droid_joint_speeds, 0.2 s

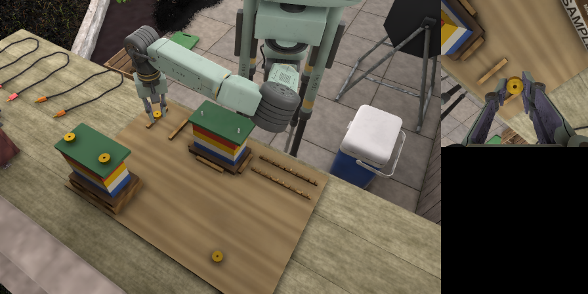R joints -5 112 74 110 65 96 -140, 468 -357 128, 0 -2 -100, 50 -87 2, 25. Torso joints 617. Base. Camera 1076 -22 824, -59 -13 -80, -21 98 0

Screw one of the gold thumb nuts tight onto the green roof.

[-0.57, 0.22, -0.45, 0.28, -0.41, 0.17, -0.87, 1.00, 0.002, 0.000, 0.000, 0.00]
